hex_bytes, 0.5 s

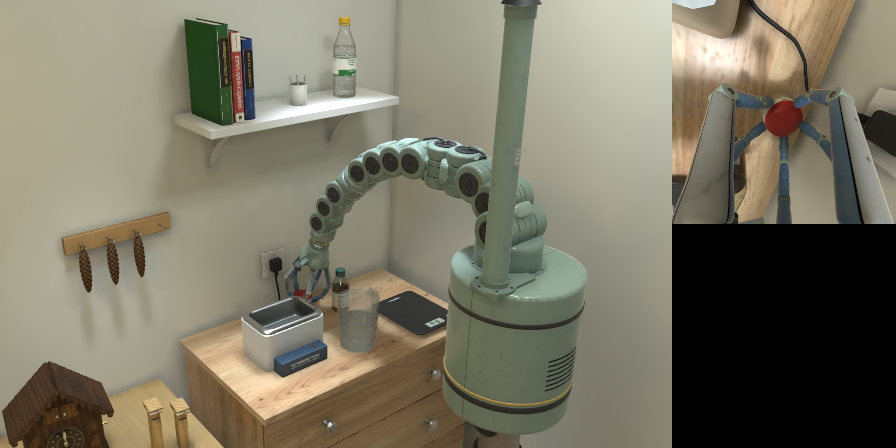R -100 1016 1892, -26 94 23, -2 -24 97, 52, tips 0 -34 191, 31 -10 191, 18 24 191, -20 27 191, -32 -10 191. Camera 1072, 0 38 92, 100 0 0

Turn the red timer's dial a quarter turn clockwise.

7F77F382C7B37A9945CAC8008008008008008008008008007F08007F5800800800
